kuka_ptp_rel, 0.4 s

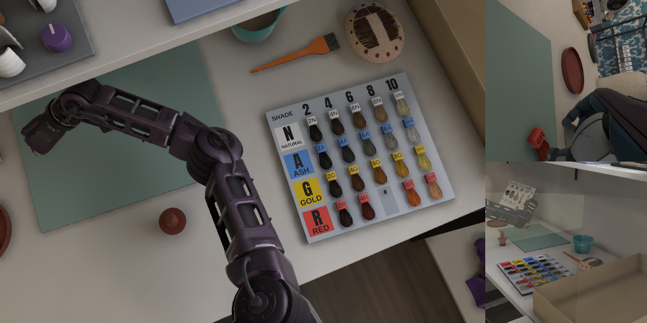R joints 57 35 -45 66 -94 63 92, 639 -173 62, 51 0 -86, 1 100 1, 19, tips 13 17 104, 13 62 106, 5 36 62, -9 34 55, -18 33 50. Torso joints 573. Base. Camera 126 -166 1130, 14 -19 -97, -81 -59 0

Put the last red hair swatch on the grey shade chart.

PTP_REL {A1 0.23, A2 -1.58, A3 -0.37, A4 -3.28, A5 -0.18, A6 -0.61, A7 -1.28}
GRIP(18.7)
